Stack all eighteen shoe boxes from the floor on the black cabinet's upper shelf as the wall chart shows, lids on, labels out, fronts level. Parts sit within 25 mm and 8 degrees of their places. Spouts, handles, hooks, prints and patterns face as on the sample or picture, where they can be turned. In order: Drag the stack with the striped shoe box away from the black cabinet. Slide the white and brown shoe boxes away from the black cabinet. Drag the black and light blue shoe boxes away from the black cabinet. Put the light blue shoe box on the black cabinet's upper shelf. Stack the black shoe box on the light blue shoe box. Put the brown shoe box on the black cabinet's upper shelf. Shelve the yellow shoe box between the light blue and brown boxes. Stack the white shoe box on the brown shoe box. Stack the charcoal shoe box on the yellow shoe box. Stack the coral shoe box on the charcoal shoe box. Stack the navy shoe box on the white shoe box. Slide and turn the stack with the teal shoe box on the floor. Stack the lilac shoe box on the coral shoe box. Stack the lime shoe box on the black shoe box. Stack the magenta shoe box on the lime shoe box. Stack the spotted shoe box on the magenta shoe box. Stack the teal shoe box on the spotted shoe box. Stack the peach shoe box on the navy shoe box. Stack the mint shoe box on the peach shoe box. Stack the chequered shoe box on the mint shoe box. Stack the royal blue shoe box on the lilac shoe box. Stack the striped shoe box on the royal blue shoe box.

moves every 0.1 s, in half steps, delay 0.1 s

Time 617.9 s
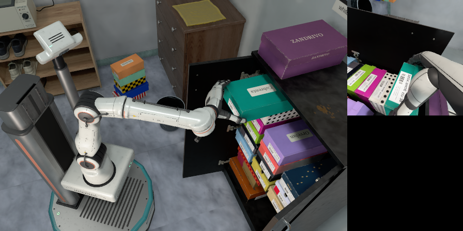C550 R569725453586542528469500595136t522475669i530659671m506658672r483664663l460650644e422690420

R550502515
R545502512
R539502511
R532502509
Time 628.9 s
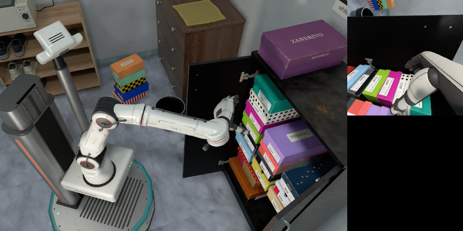C550 R573747447575561526472493596136t521486676i530646677m506647678r482645673l460646647e437694417

R437562446499520530500
R436562447502520530500
R431560451503520531500
R428560454503522531500
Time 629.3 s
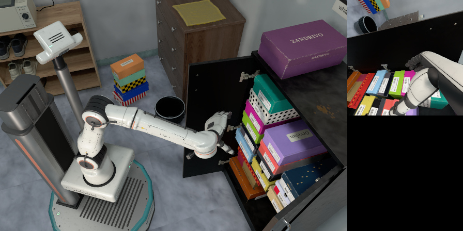C550 R560763435564575516489488599136t522483674i530651676m506651677r482651672l460649645e429692416

R428556459505520530500
R426554464506520532500
R422552467508522530500
R424548473509522529500
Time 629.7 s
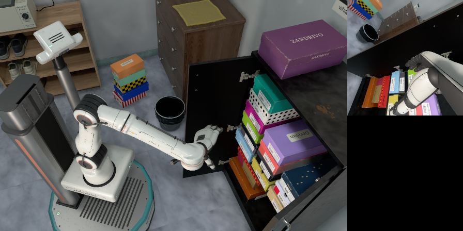C550 R543776425547588511508483598136t522482674i530651676m506651677r482651672l460649645e422690416

R424548479511522531500
R425544483511520531500
R424540489512520529500
R427536492515522529500
